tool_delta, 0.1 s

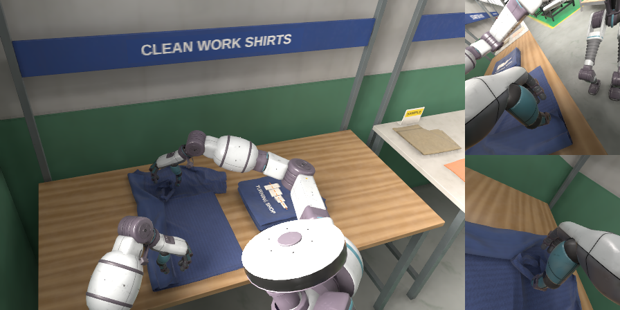R -202 1180 1275, -5 100 1, -99 -5 15, 76, tips 21 10 153, 30 106 155, 6 106 154. L -115 1175 825, 0 100 0, -93 0 -38, 35, tips 22 -30 153, 30 -86 155, 6 -85 155. Base. Camera 1262, 5 62 78, 100 -8 0

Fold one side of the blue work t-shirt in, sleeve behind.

R502508500500500498499t500500500i500501500m500500500 L500500500500500500501t500501500i500500500m500499500 B500500500
